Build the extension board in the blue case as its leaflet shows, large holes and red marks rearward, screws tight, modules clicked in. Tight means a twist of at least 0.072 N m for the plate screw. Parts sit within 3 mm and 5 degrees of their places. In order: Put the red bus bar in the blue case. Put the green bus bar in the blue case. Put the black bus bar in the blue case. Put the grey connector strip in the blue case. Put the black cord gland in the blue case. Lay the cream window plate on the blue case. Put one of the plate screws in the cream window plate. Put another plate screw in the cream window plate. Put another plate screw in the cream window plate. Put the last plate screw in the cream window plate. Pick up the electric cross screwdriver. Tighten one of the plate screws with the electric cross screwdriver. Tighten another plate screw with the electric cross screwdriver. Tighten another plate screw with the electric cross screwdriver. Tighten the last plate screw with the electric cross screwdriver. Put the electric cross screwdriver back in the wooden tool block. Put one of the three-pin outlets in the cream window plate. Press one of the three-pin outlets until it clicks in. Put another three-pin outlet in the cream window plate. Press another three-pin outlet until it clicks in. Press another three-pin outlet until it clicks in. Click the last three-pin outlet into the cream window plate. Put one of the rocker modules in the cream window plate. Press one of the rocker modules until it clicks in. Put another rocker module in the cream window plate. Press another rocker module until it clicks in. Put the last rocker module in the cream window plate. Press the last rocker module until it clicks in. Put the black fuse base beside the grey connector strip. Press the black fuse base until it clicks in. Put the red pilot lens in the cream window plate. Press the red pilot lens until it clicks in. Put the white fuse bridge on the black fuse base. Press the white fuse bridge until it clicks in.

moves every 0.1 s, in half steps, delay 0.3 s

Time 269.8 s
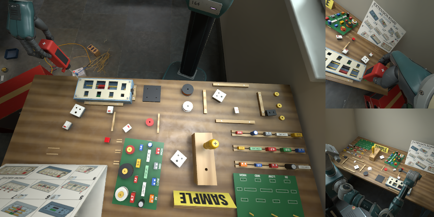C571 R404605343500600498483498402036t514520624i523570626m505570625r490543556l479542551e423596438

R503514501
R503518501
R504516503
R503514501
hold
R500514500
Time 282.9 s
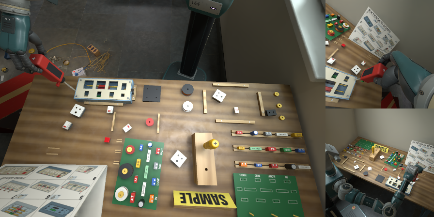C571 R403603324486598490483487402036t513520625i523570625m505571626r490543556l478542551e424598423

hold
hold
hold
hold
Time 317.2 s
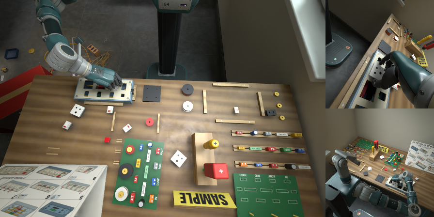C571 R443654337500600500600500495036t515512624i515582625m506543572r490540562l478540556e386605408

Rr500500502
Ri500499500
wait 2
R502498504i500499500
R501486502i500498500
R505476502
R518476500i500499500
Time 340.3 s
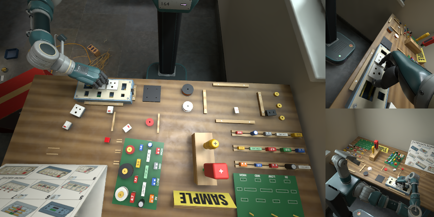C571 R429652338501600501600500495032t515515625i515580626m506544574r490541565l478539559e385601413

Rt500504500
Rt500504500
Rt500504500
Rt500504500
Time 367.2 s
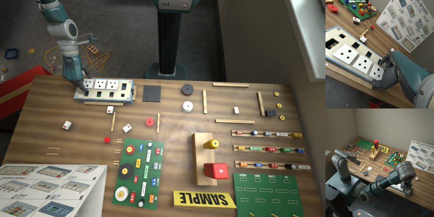C571 R414649338500600501495501400035t515512624i515581625m506543574r490540566l479539560e416525393

R423492486498472501500i500495500e375628643
R416500476499466503500t500504500i500495500e381672627
R425504467501458502500t500504500i500496500e411678573
R438504449503450501500i500496500
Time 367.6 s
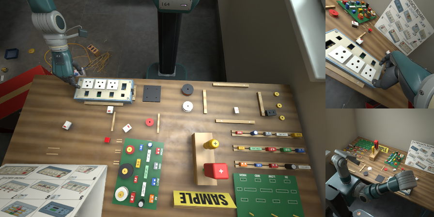C571 R403644336500600500509500400030t515516624i515577625m506543574r490540566l479539560e399538417

R453504434502444499500t500504500
R464504435500446500500t500501500
R473508444500454500500t500506499i500494499m501500499r500500498l500500498e503704427
R483510446500458500500t500499500i500501500m500500501r500499500l500499500e527672394
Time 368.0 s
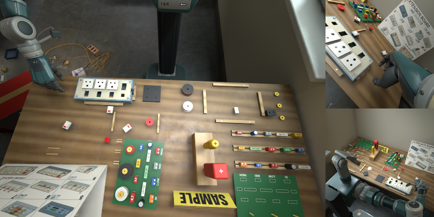C571 R390645327500600501538501407024t515519624i515574625m506543574r490540566l479539560e384575424

R501512432501454502500t500504500i500497500m500501500r500500499l500500499e546624362
R519514418503450501500t500499501i500502501m500500501r500500501l500500501
R538514416501452502500t500503500i500497500
R548512423501458502500t500499500i500501500
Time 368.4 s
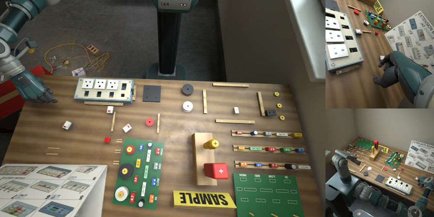C571 R384647312501600499570499429021t515522624i515572625m506543574r490540565l478539559e388610404

R549512439499466503500
R543512449499474503500
R530520467499484503500
R517526485501492502500
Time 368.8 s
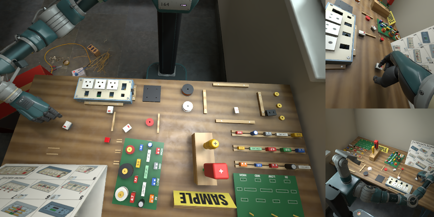C571 R393650295501600500589499454020t515523624i515572625m506543574r490540566l478539560e400613377

R505520497500496500500
hold
R504498503498500501500
hold
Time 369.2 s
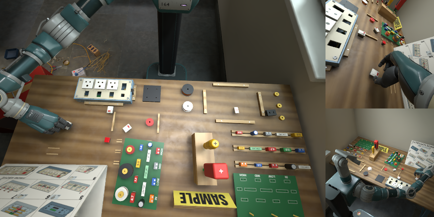C571 R396655290500600501592500461021t515522624i515572625m506543574r490540566l478539560e405612369

hold
hold
hold
hold
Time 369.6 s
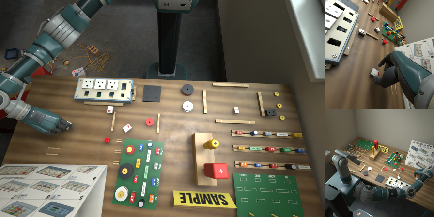C571 R396655290500600500592500461021t515522624i515572625m506543574r490540566l478539560e405613370

R500506500
R499516498500502500500
R500524500
R501526502
R502516504
hold
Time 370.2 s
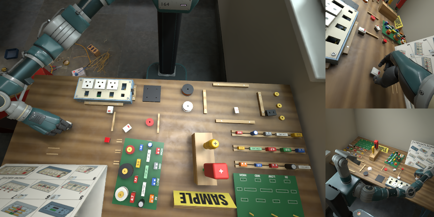C571 R396658289500600500592500461021t515522624i515572625m506543574r490540566l478539560e406613369

hold
Rt500502500i500498500
Rt500505500i500496500
hold
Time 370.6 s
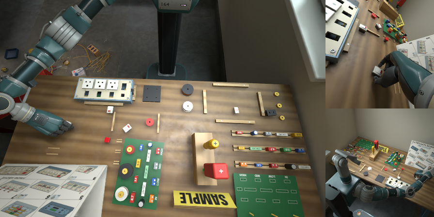C571 R396660289500600500592500461021t515522624i515572625m506543574r490540566l478539560e407614369

Rt500504500i500496500
Rt500504500i500496500
Ri500496500
Rt500504500i500496500
Rt500502499i500498499
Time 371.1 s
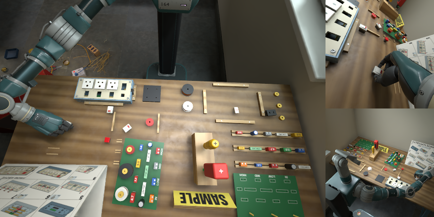C571 R396660289500600500592500461013t516527624i516568625m506543574r490540566l478539560e407614369

Rt500508498i501491498m500500498r500500498l501500498
Rt501514495i502485495m500500497r500500497
Rt501516495i502484495m500500497l501500497
Rt501517495m500500497r500500497
Ri502485495m500500497r500500497l501500497
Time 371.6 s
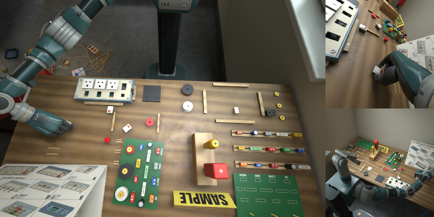C571 R395660289500600500592500461010t515529624i516565625m506543573r490540564l479539558e407614369

Rm500500497
Rm500500497r500500497l500500498
Rm500500497l500500498
hold
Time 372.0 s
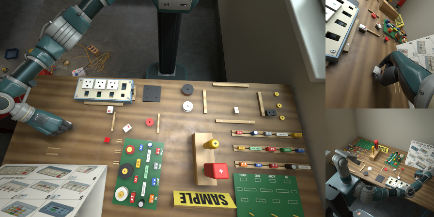C571 R396660289500600500592500461009t515530624i515564625m507543569r490540561l479539555e407614369

Rm500500497r500501498l500501498
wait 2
R505480504t502516495m500501498r500501498l500501499
R508464507
R519456515500496500500
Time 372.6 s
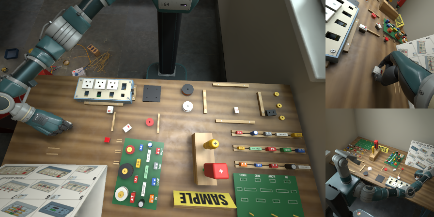C571 R396660289500600500592500461009t515530624i515564625m507543564r490541558l479540552e407614369

R533458526500492500500m500501499r499502499l500501499
R552458541500490500500
R570462554499486498500
R585470564499482498500e472518559
